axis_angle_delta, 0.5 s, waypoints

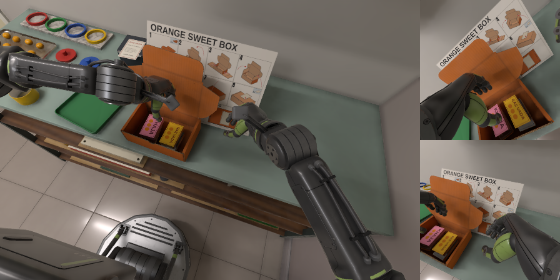R 476 -250 1057, 3 51 -86, 100 -2 2, 25, tips 15 27 124, 21 67 125, 4 67 125, -12 68 122, -28 70 109. L 495 -50 1029, 1 -1 -100, -100 6 -1, 61, tips 15 -9 124, 21 -84 125, 4 -86 125, -13 -86 122, -27 -83 111. Base. Camera 184 -249 1510, 46 7 -89, 28 -96 6

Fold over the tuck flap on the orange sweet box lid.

right position: 0.0 0.0 0.0; gripper: 2.6; thumb: 0.0 0.0 0.0; index: 0.0 0.0 0.0; middle: 0.0 0.0 0.0; ring: 0.0 0.0 0.0; little: 0.0 0.0 0.0
left position: 3.7 3.5 11.3; rotation: 0.23 0.97 0.02 1.1; gripper: 3.3; thumb: 0.0 -1.2 0.0; index: 0.0 1.4 0.0; middle: 0.0 1.6 0.0; ring: 0.0 1.6 0.0; little: -0.1 1.1 -0.2
base: 0.0 0.0 0.0
